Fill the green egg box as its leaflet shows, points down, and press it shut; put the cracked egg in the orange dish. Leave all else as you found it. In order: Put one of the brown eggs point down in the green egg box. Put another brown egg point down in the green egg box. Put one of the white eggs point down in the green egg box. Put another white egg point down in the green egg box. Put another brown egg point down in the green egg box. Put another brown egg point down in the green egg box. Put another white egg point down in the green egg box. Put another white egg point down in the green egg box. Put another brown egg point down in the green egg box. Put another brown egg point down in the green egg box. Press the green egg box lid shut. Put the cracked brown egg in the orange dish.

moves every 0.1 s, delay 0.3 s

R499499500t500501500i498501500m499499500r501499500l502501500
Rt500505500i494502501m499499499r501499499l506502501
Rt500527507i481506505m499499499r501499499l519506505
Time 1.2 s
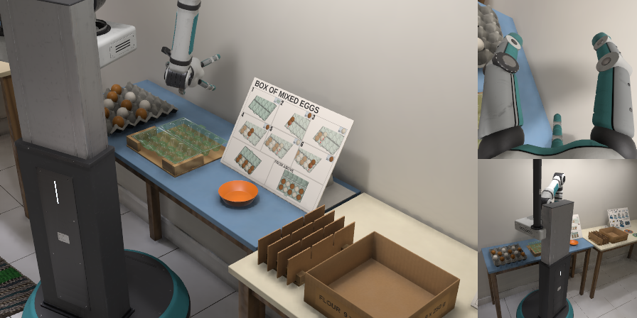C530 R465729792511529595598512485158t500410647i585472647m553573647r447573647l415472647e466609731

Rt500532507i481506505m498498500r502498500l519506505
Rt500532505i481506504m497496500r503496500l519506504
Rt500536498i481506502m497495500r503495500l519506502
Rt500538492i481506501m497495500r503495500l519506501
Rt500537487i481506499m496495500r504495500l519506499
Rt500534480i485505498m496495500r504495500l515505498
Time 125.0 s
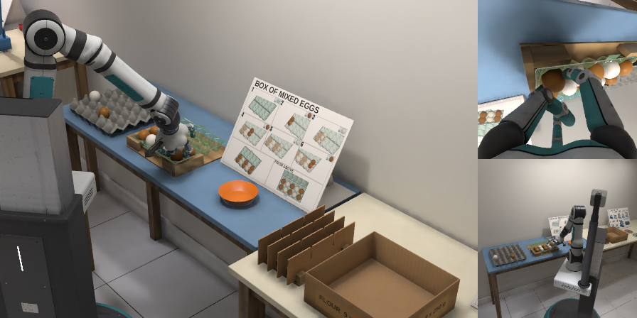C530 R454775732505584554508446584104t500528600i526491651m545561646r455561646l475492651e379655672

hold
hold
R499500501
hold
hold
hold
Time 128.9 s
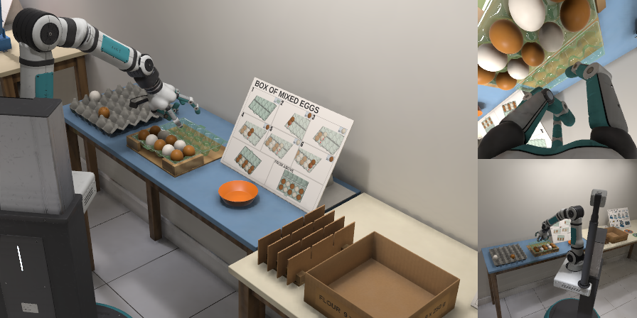C530 R451762766540587528571451551104t500528600i533490647m545561646r455561646l467490647e375655678

R498500524500519501500
R498500524500518501500
R499499524500518501500
R499499524500518501500
R499499524501518502500
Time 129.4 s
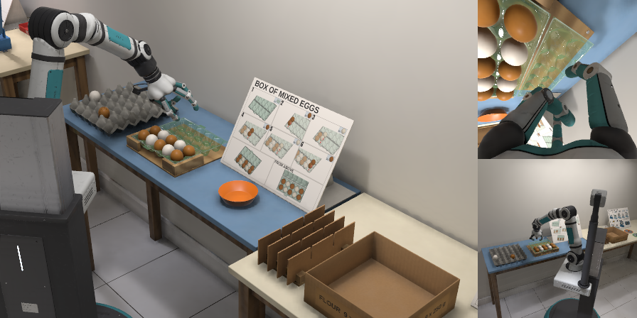C530 R450762779545588512585453524104t500528599i533490647m545561646r455561646l467490647e380659692

R499500525501518502500
R499501524500519501500
R498502524500519501500
R499504524501518501500
R499508522501516501500
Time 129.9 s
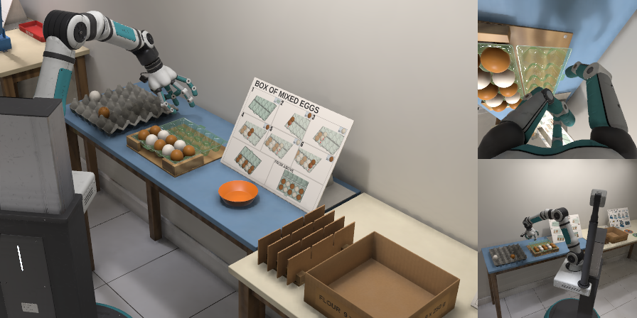C530 R449762792544590497589456493104t500528599i533490647m545561646r455561646l467490647e384666708

R499511519500514501500
R499513513500510500500
R500513507501506500500
R500508502501503500500
hold
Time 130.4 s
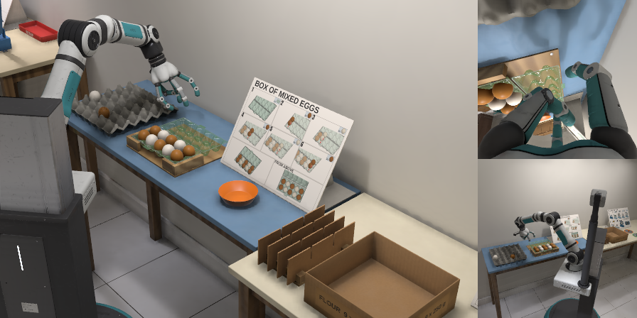C530 R448765804540590484584457467104t500528600i533490647m545561646r455561646l467490647e389679724

hold
hold
hold
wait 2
R500499498
hold
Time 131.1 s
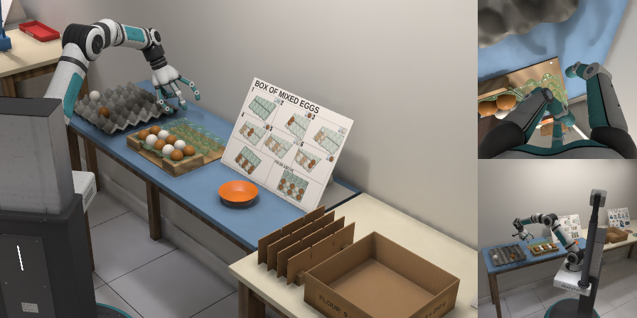C530 R448770807538591482581457460104t500528599i533490647m545561646r455561646l467490647e390682727

hold
hold
Rt500501502i500500501m498498502r502498502
Rt500503511i500501504m490487506r510487506l502502503
Rt500502521i495504507m481474509r520475509l504506507
Rt500498525i493506507m476468508r525469508l504507508
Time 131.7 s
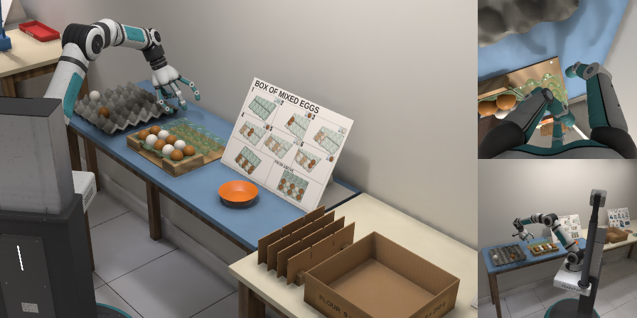C530 R448770806538591482581457460104t500528600i533490647m545561646r455561646l467490647e390682727

Rt500495518m479472504r523473504l506507504
Rt500495509m485480500r516480500
Rt500498503i495503500m492489499r509490499l505503500
Rt500499502i496502499m496494499r504495499l503501499
Rt500493506i488503490m496494492r507489491l511502491
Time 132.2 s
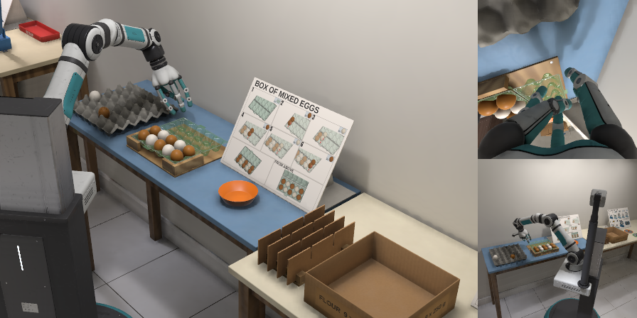C530 R448770806538591482581457460051t500527628i529494655m521530657r480531657l471496655e390682727

Rt500487509i495498475m496495476r502494476l506497476
Rt500476515i499496460m500500459r500496460l502495461
Rt500481512i510494463m504505464r493507462l492493463
Rt500484511i511495477l490494477
Rt500491505r498505491
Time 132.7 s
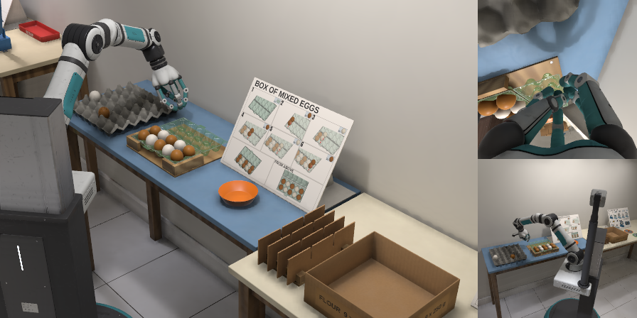C530 R448770806538591482581457460022t500520634i515498646m511516648r491515647l483499646e390682727

Rm502503497r498503497l496498497
Rm501502496r499501498
R501505499m501501497
R501515499
R501524499
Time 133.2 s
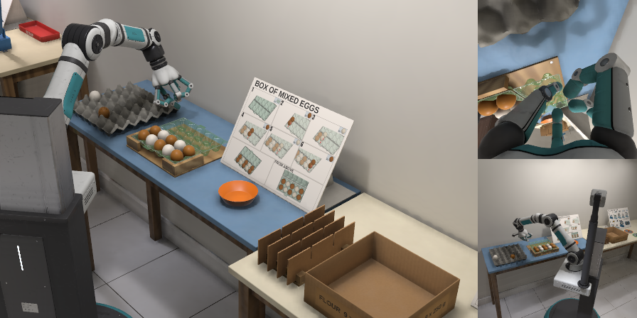C530 R448770806538591482581457460019t500501646i525492609m515521611r485521610l475492609e390682727

R502529497500500501500
R505524494
R508513491
R507499491
R504490494
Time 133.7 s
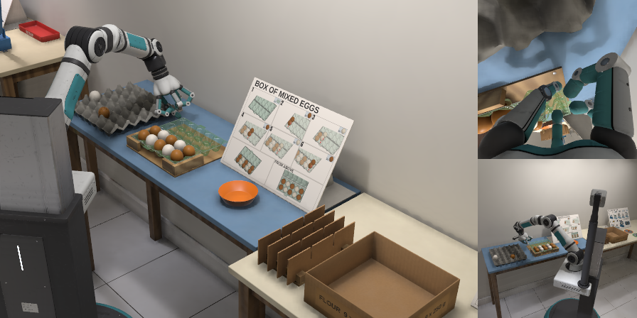C530 R449779806538591481581458460020t500500646i526492609m516522608r484521608l474491609e391684729

R501485498
R499483499500500499500
R498479498
R496476496499500499500
R493473493499500498500
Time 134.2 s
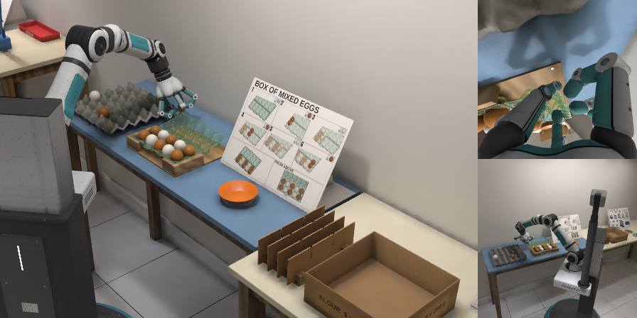C530 R451780803538591482582458460020t500500647i526492609m516522608r484521608l474491609e392683728

R489470490499500498500
R484470486499500498500
R480472483498500498500
R477476480498500498500
R474481477498500498500
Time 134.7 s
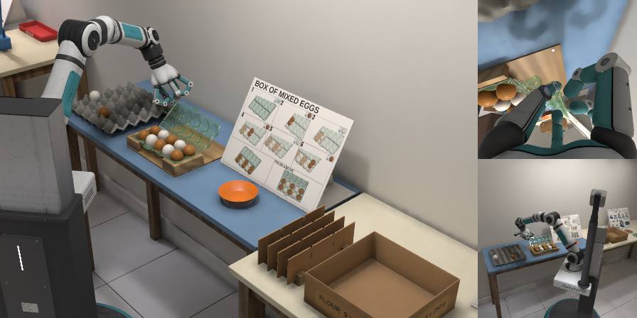C530 R447765800540589481580455461020t500500647i526492609m516522608r484521608l474491609e388677723

R473487475499500498500
R472493475
R471500475500498500500
R471506474500494501500
R473512475500491502500
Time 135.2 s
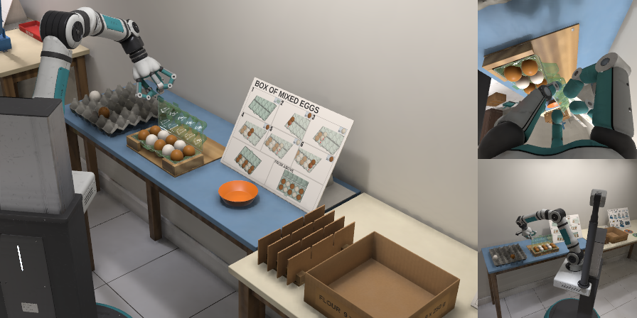C530 R434755788544587479578451462020t500500647i526492609m516522608r484521608l474491609e380667710

R475517477500490502500
R479522480500490502500
R482525483500490502500
R486524485501490502500
R489519487501489502500
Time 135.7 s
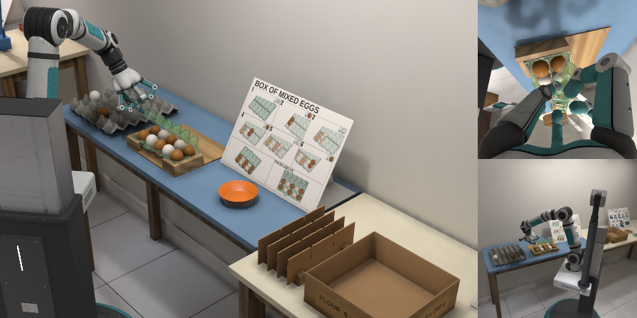C530 R420761775546588486584452473020t500500647i526492609m516522608r484521608l474491609e373660697

R492512487500488502500
R495505486500488502500
R499501485500487502500
R505498483500486502500
R511497482500486502500
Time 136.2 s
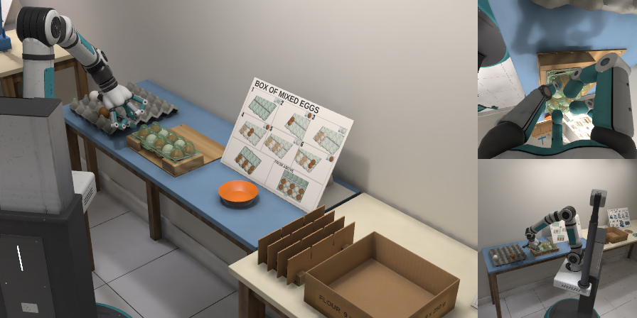C530 R414771768545589495589455491020t500500647i526492609m516522608r484521608l474491609e371657690

R515497481500487501500
R514498484500489501500
R511498489500492501500
R507498493500496500500
hold
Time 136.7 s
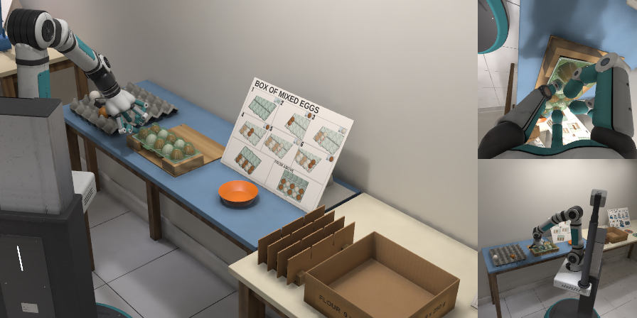C530 R417771761542590506590457512020t500500647i526492609m516522608r484521608l474491609e370655677

hold
R500499500500500500500
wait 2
R501505500
R501511501
R502513501
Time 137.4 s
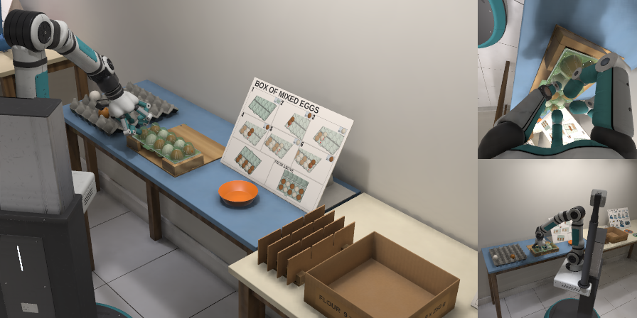C530 R420770758541591509589458519020t500500647i526492609m516522608r484521608l474491609e369654673

R501511500
R501508500
R501505500
R501494498
R503484493
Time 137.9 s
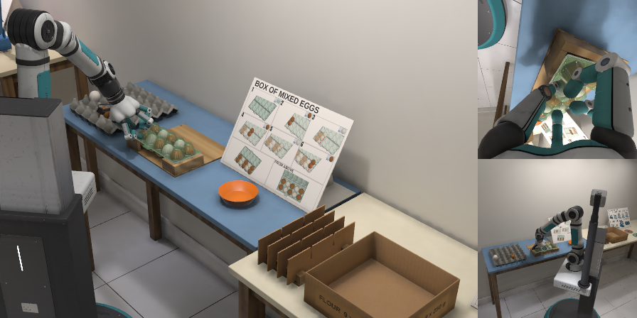C530 R421775758541591509589458519020t500500647i526492609m516522608r484521608l474491609e370655677

R514484480
R526489467
R533494461
R534498460
R532500463
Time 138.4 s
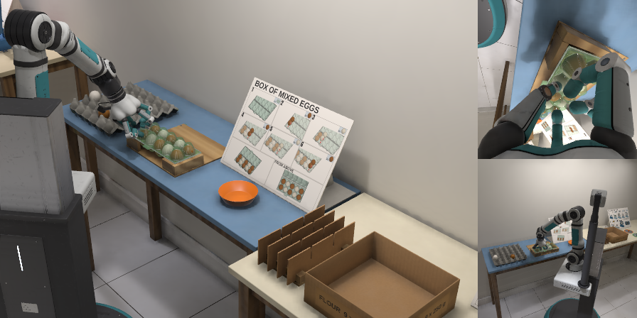C530 R423772755541591509589458519020t500500646i526492609m516522608r484521608l474491609e369654673

R528502468
R520508477
R514514486
R508514494499500500500
R503511499
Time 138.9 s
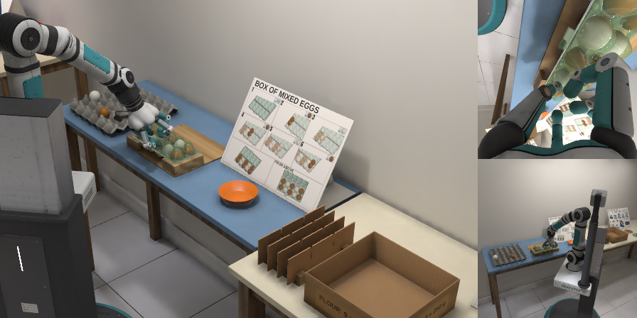C530 R441771736541591509589458519020t500500646i526492609m516522608r484521608l474491609e365654665

R500506500
hold
hold
hold
R501493500t500497502
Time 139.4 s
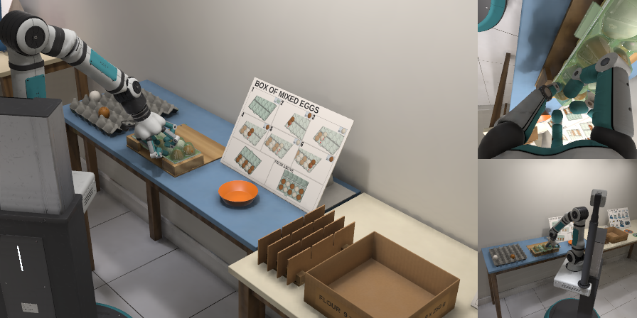C530 R444777732541591509589458519021t500502645i526492609m516522608r484521608l474491609e368654668

R501486500
R500477500t500499501
R500473500
R500476500t500501499
R501484500500501500500
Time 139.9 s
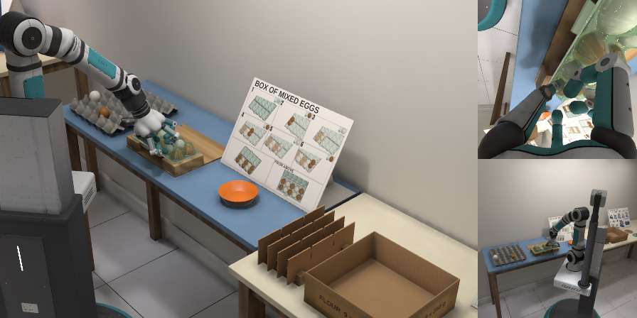C530 R445774732541591509589458519020t500499647i526492609m516522608r484521608l474491609e366654667

R501492500
hold
R500500500
hold
hold
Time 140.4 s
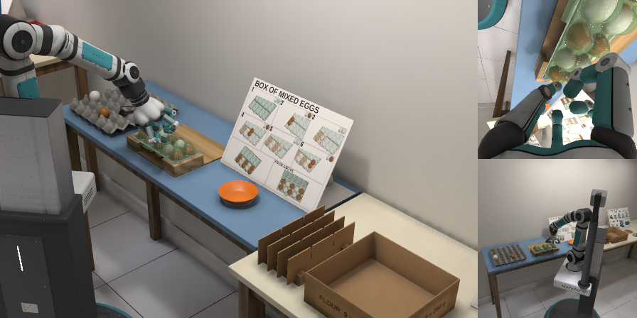C530 R444764732541591508589458518020t500500646i526492609m516522608r484521608l474491609e362655661

hold
R501500500
hold
R501500500
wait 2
Rt500516485i493502502m496494502r505494502l507502502
Rt500520482m496495503r504495503
Rt500518481i493502502m503505507r497505507l507503502
